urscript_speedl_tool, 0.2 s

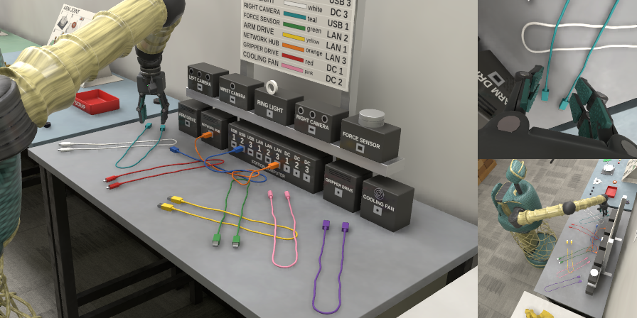R -267 683 1930, 1 100 8, -99 0 11, 56. Camera 751, 1 39 92, 100 -1 0

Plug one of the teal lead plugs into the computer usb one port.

speedl(in_tool([-0.098, -0.048, 0.073, -0.03, 0.02, -0.45]), a=5)
rq_move(127)
